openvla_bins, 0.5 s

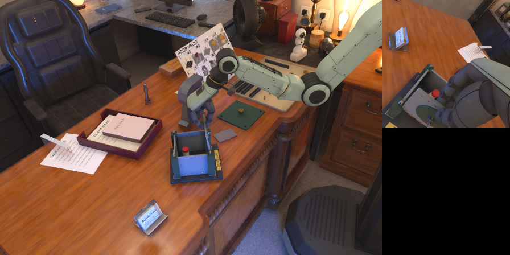R 49 -16 1186, 20 73 65, -97 22 6, 0, tips 21 45 148, 31 65 150, 11 64 149, -14 51 68. Base. Camera 983, -8 -76 -65

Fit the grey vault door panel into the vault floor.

135 128 129 128 118 139 0 128 128 128 128 128 128 128 128 128 128 128 128 128 128 128
